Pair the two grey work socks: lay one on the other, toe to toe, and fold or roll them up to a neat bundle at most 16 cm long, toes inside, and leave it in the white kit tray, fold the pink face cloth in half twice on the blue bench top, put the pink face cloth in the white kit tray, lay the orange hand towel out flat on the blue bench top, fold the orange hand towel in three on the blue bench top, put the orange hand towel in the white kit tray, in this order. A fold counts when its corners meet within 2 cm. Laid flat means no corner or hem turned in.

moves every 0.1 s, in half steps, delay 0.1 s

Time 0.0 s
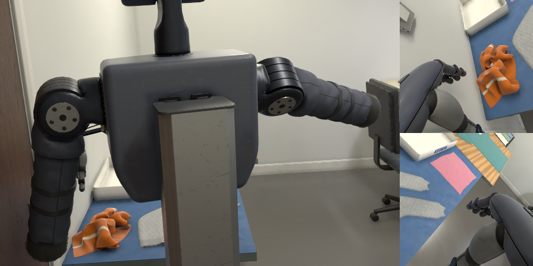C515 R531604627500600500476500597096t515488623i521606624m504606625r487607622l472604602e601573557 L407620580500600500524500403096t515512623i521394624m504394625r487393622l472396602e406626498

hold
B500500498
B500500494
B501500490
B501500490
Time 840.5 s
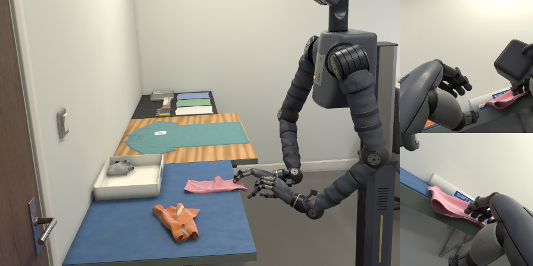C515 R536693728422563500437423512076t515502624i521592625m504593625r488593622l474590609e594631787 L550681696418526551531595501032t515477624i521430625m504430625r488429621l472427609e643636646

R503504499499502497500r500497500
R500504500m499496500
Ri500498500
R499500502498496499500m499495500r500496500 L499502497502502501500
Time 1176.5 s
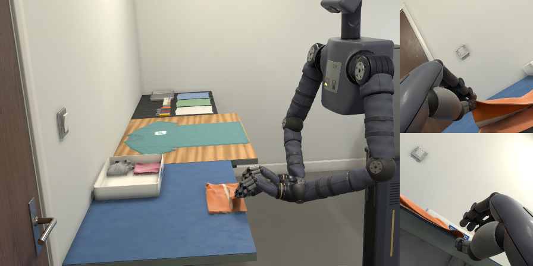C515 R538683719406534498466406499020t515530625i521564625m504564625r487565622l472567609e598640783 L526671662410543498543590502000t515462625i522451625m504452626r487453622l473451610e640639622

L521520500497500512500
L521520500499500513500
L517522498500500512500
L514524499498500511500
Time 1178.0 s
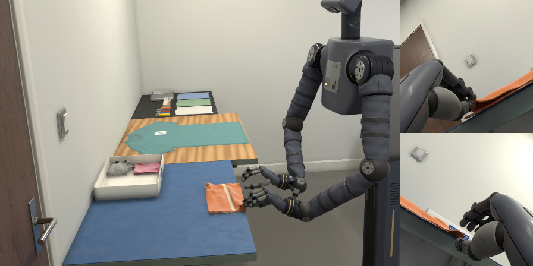C515 R538683719406534498466406499020t515530625i521564625m504564625r487565622l472567609e598640783 L532680662404528498528596500000t515462625i522451625m504452626r487453622l473451610e636641628

L491500499
L491502499
L491502499
L489500498
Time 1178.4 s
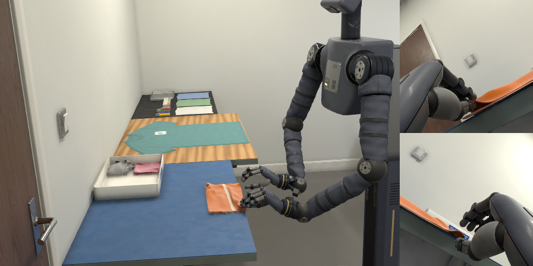C515 R538683719406534498466406499020t515530625i521564625m504564625r487565622l472567609e598640783 L530681661404527498527596501000t515462625i522451625m504452626r487453622l473451610e634641629

L489500498
hold
hold
R500500500
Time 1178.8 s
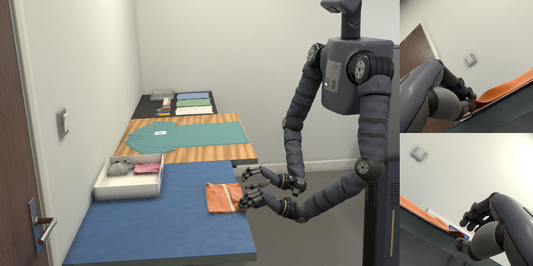C515 R538683719406534498466406499020t515530625i521564625m504564625r487565622l472567609e598640783 L528681661404527498527596501000t515462625i522451625m504452626r487453622l473451610e633641629

hold
hold
L500498500
L498494499t501486495i498506497m500503497r500498500l499498500
L498494499t500495498i499498500m500496499r500492500l499495500
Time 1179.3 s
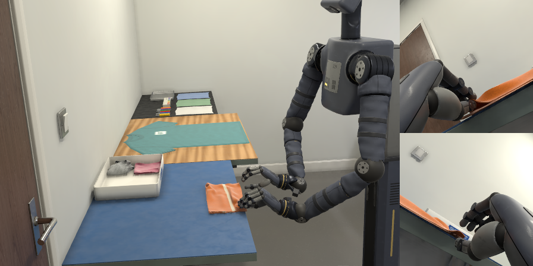C515 R538683719406534498466406499020t515530625i521564625m504564625r487565622l472567609e598640783 L528680661404527498527596501000t515462625i522451625m504452626r487453622l473451610e633641629

L498494499t500503499i499490501m500488500r500491500l500491500
Lt500506500i499490500m500489500l500489500
L500496500t500507500i499491499m500492499r500493500
Lt500504500i500496499m500498499l500495500
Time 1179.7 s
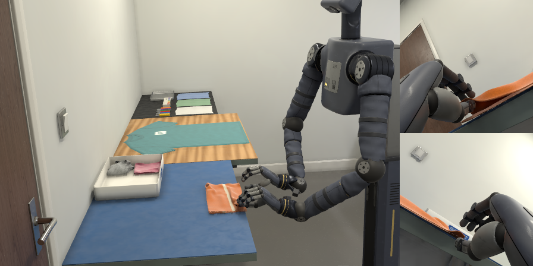C515 R538683719406534498466406499020t515530625i521564625m504564625r487565622l472567609e598640783 L528679661404527498527596501008t515464624i521442626m504441626r487444622l472441609e633641628

Lt500501500i500499500
L500500500i500501500
hold
Li500501500
L507500500
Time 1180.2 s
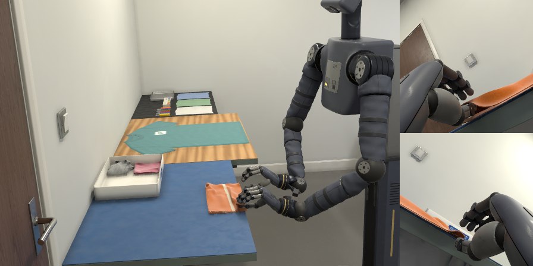C515 R538683719406534498466406499020t515530625i521564625m504564625r487565622l472567609e598640783 L528679661404527498527596501012t515467624i521440625m504440625r487440621l472438609e633641628

L515500502
L518500501
L519500499
L519502499e520502498
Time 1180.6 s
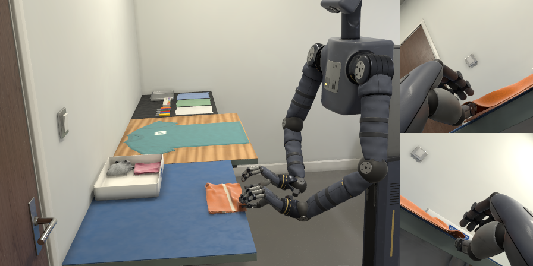C515 R538683719406534498466406499020t515530625i521564625m504564625r487565622l472567609e598640783 L531679661404527498527596501011t515467624i521440625m504440625r487440621l472438609e636641627

L518500501
L518498501
L516500500
L511500502
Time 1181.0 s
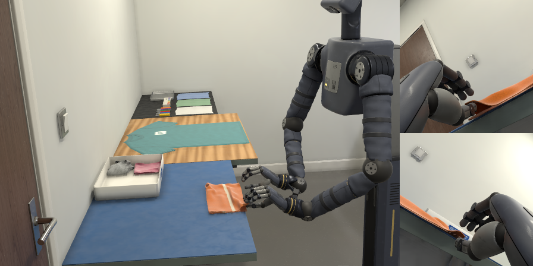C515 R538683719406534498466406499020t515530625i521564625m504564625r487565622l472567609e598640783 L535679661404528498528596501011t515467624i521440625m504440625r487440621l472438609e640641626

L504500500
hold
hold
R500492500500500493500t500505500i500496500m500496500r500495500l500495500 L500494500501500491500t500496500i500504500m500504500r500504500l500505500
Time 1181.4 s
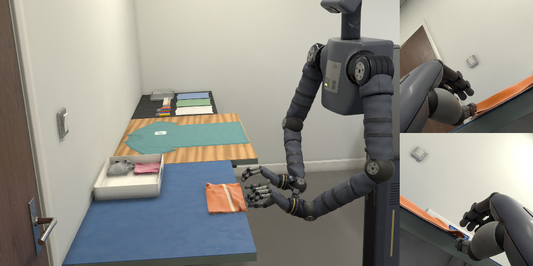C515 R538683719406534498466406499020t515530625i521564625m504564625r487565622l472567609e598640783 L536679661404527498527596501011t515467624i521440625m504440625r487440621l472438609e640641626

R500484500500500484500t500506500i500495500m500495500r500494500l500494500 L502486501501500482500t500495500i500505500r500505500l500506500
R500476500501500478500t500506500i500495500m500495500r500494500 L505480503501500475500t500495500i500505500m500504500r500505500l500506500
R502472501501500475500t500505500i500494500m500495500r500494500l501494500e487484539 L505474503502500469500t500495500i500505500m500505500r500505500l500505500
R500468500500500472500t500505500i500494500m500495500r500494500l500494500 L505470503501500466500t500495500i500505500r500505500
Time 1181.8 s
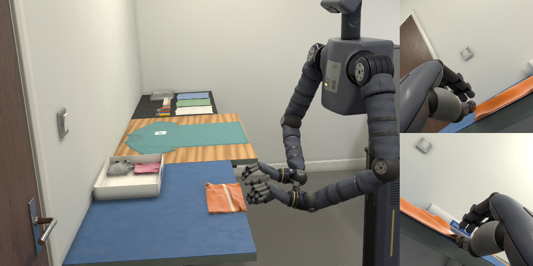C515 R538679719413549498451413499008t515536625i521558626m504559625r487558622l472561609e597638791 L537676661411545498545589502001t515461624i521446626m504445625r487445622l472445610e647638621

R500468500499500469500t500505500i500494500m500495500r500494500l500494500 L505470503500500465500t500495500m500505500
R497468501500500468500t500505500i500494500m500495500r500495499l500494500 L502472504500500465500t500496499i500503499m500501500
R495470501502500469500t500504500m500495500 L500474504501500466500t501490497i499506498m500502499
R490472501502500469500t500506498i500496498m500498499 L495476504501502466500m500502499
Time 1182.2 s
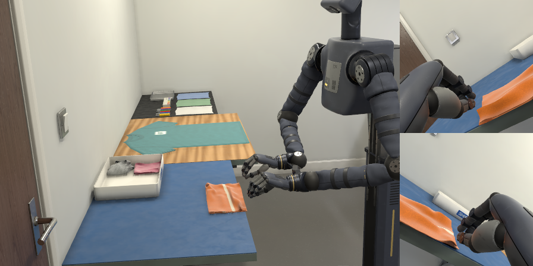C515 R538673719427568498432427498000t515541625i521552626m504553626r487551621l472553610e595634798 L538671662426567498567574502000t515458624i521448626m504448625r487449622l472447610e656638621

R487476499500500468500t501511496i499493497m500498498 L489478503501502466500t501495499i500504499m500501500
R482478499500500468500t501509497i500495498m500499499e475482511 L485480503502502464500
R479478497501500466500t501505499i500496499 L484486504503502463500t501497499
R478480499501500463500 L482490503503502463500
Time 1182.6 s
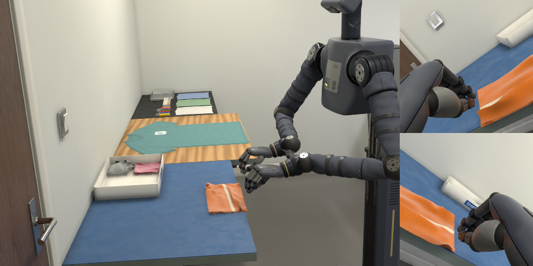C515 R535669719446584499416446498000t515543624i522552626m504552625r487551621l472553609e590631801 L536667663446584501584554503000t515457625i522448626m504449625r487449622l472447610e646634613

R477482500500500465500 L482490503505502464500
R477482500501500466500 L481486505504502465500
R479482500501500466500 L481488505504502465500
R482484499500500472500 L486490504503502471500
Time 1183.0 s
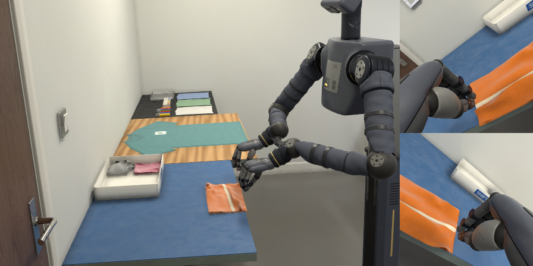C515 R531665719470595500405470498000t515543625i522552626m504551625r487551621l472553609e584627800 L532665664470595504595530503000t515458625i522448626m504449625r487449622l472447610e631630609

R487488499499500481500e477484496 L489492503503502479500
R496494500500500488500
R499498502 L499498502500500496500
Rt500504498
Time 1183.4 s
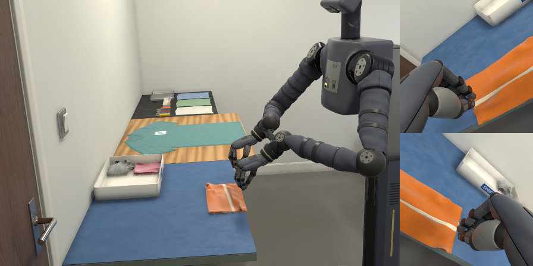C515 R530664719480598499402480498000t515543625i522552626m504551625r487551621l472553609e581625800 L531664665480598505598520502000t515458625i522448626m504449625r487449622l472447610e626628608

hold
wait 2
Ri499497499
R500502500
hold
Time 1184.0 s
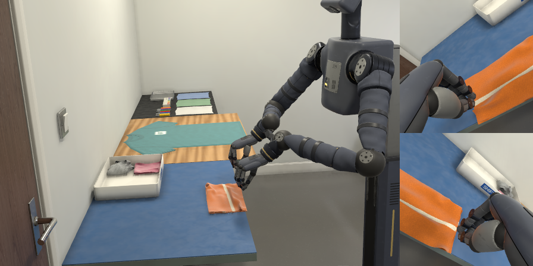C515 R530664719480598499402480498000t514543624i521552626m504551625r487551621l472553609e581625800 L531664665480598505598520502000t515458625i522448626m504449625r487449622l472447610e626628608

hold
hold
hold
Li499503499
hold
hold
Li500503499
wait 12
Ri500497499
hold
hold
hold
hold
hold
hold
hold
R479512500499500497500 L478512501499500497500
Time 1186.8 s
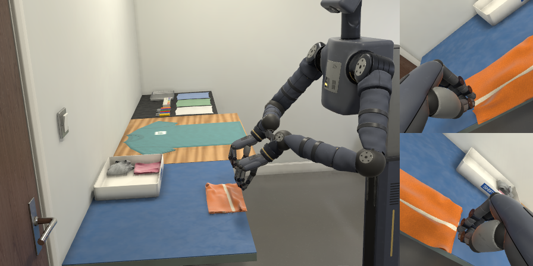C515 R530664719480598499402480498000t514543624i521552626m504551625r487551621l472553609e581625800 L531664665480598505598520502000t515458625i522448626m504449625r487449622l472447610e626628608

R456526500500500493500 L457526503501500494500
R438536499501500491500 L441536505501500491500
R433538500501500491500 L437540505502500489500
R443536499501500491500 L444538504502500492500
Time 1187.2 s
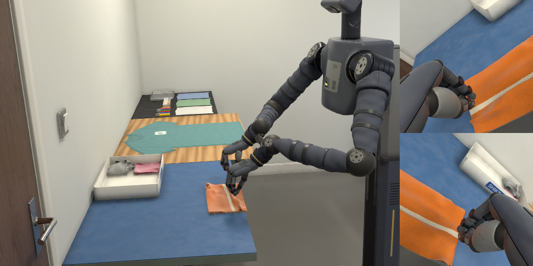C515 R518671719486599500401486498000t514543624i521552626m504551625r487551621l472553609e578624796 L520671665486599506599514502000t515458625i522448626m504449625r487449622l472447610e616629614

R456532500499500495500e482494483 L460532502501500494500
R475528499499500497500 L478528501
R490526501 L490526501
R496524500 L496526502
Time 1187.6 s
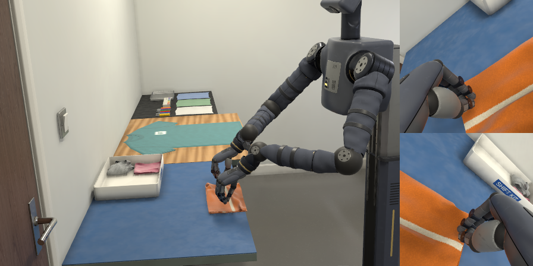C515 R512678719490599500401490498000t514543624i521552626m504551625r487551621l472553609e576624793 L514678666489599507599511502000t515458625i522448626m504449625r487449622l472447610e611630619

R497524501 L498524499
R500514500 L500516500
hold
Rt501506498i500495498r500496500l500496500
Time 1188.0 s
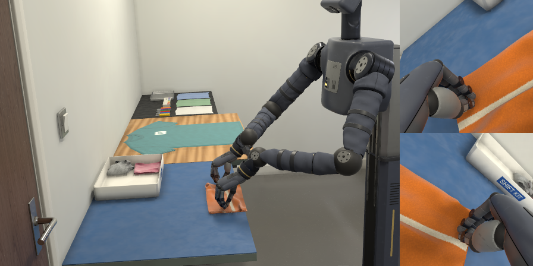C515 R511681719489599500401489498000t514543624i521552626m504551625r487551621l472553609e576625792 L514682666489599507599511502000t515458625i522448626m504449625r487449622l472447610e611631620

Rt501509497i499494498m500499500
Ri499494498
Ri499494498
R500502500
R500504500 L500502500
